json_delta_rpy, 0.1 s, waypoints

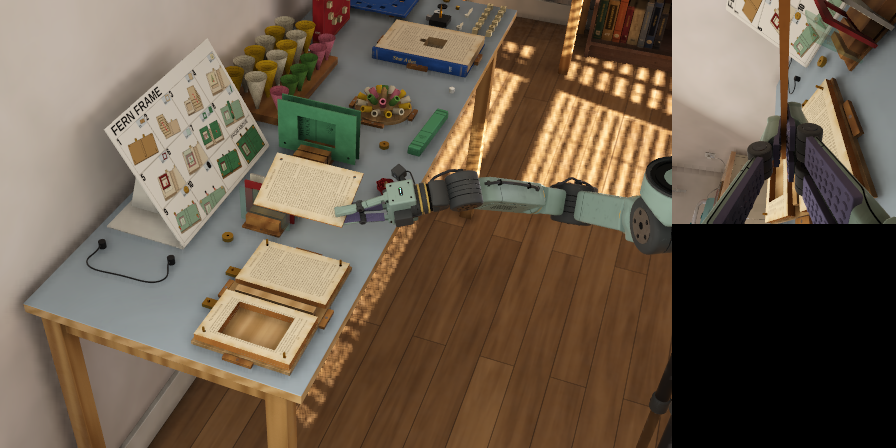R 830 119 121, 88 44 -19, 0 -40 -92, 3. Base. Camera 330 1406 1220, 29 -72 -63, -92 -38 1

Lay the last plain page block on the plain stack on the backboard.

{"arm": {"position": {"x": -16.0, "y": 76.8, "z": -24.4}, "rotation": {"roll": 18.4, "pitch": -0.3, "yaw": -0.1}, "grip": 0.00}, "base": {"forward": 0.2, "left": -0.2, "turn_left": 0.0}}
